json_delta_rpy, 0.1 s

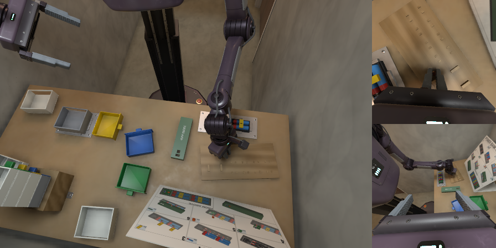R 299 -173 449, 1 81 -59, 97 -14 -19, 110. L 492 248 27, 22 25 -94, 75 -67 0, 9. Base. Camera 692 113 806, -40 -3 -92, 4 100 -5

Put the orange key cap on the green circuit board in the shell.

{"left": {"position": {"x": -1.1, "y": 0.7, "z": 8.1}, "grip": 0.06}}
